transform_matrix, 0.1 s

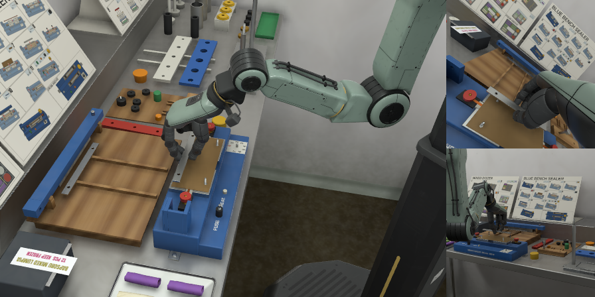R 320 409 109, 1 1 -100, 77 64 1, 11, tips 19 41 148, 30 71 150, 8 71 149, -14 51 67. Base. Camera -379 912 855, 57 -50 -65, -63 -77 4
matrix: -0.643 0.765 0.010 0.320 0.765 0.643 0.010 0.409 0.002 0.015 -1.000 0.109; gripper: 0.011; thumb: 0.019 0.041 0.148; index: 0.030 0.071 0.150; middle: 0.008 0.071 0.149; ring: -0.014 0.051 0.067
base: 0.000 0.000 0.000

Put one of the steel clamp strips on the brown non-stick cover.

matrix: -0.643 0.765 0.004 0.296 0.765 0.643 0.004 0.375 0.001 0.006 -1.000 0.112; gripper: 0.000; thumb: 0.021 0.059 0.142; index: 0.029 0.061 0.147; middle: 0.007 0.064 0.146
